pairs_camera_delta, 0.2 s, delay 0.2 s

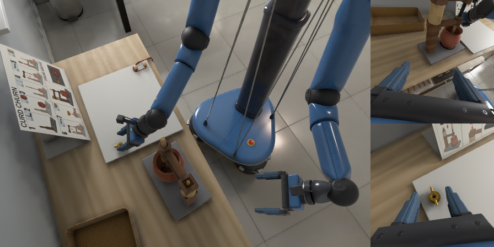R -254 69 1061, -69 38 61, -11 -89 44, 57. L 231 216 826, -81 17 56, 12 -89 44, 94. Base. Camera 1054, -2 -44 -90

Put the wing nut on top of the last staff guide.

R: position x=-14 y=+16 z=+28 rotation rx=-0.1 ry=+0.1 rz=+0.0 | L: position x=+0 y=+0 z=+0 | base forward=+0 left=+0 turn_left=+0.0
